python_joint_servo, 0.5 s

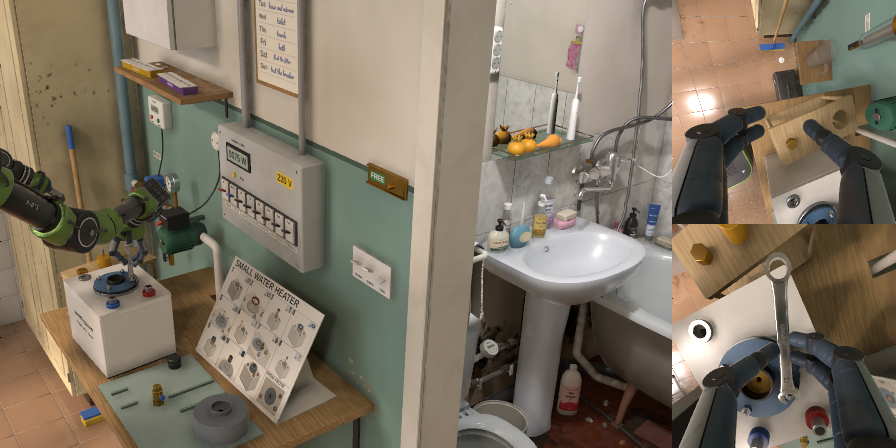R joints -23 42 48 42 -103 51, 614 116 252, 10 26 -96, 87 -49 -3, 9, tips 0 -13 144, 12 13 146, -12 12 146. L joints 33 6 111 37 -75 121, 550 440 321, 31 14 -94, 87 -44 22, 42, tips 0 30 146, 12 -28 146, -12 -29 147. Torso joints 841. Base. Camera -408 -1610 1207, 68 62 -40, 67 -74 1
right.servo_j([-0.405, 0.726, 0.832, 0.741, -1.804, 0.899])
right.gripper.move(0.009)
right.move_thumb(0.000, -0.013, 0.144)
right.move_index(0.012, 0.013, 0.146)
right.move_middle(-0.012, 0.012, 0.146)
left.servo_j([0.574, 0.106, 1.939, 0.643, -1.315, 2.105])
left.gripper.move(0.042)
left.move_thumb(0.000, 0.030, 0.146)
left.move_index(0.012, -0.028, 0.146)
left.move_middle(-0.012, -0.029, 0.147)
torso.move(0.841)
base.move(0.000, 0.000, 0.000)

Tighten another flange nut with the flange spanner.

right.servo_j([-0.382, 0.648, 0.972, 0.776, -1.666, 1.130])
right.gripper.move(0.000)
right.move_thumb(0.000, -0.001, 0.139)
right.move_index(0.012, 0.005, 0.143)
right.move_middle(-0.012, 0.003, 0.142)
left.move_thumb(0.000, 0.030, 0.145)
left.move_index(0.012, -0.029, 0.146)
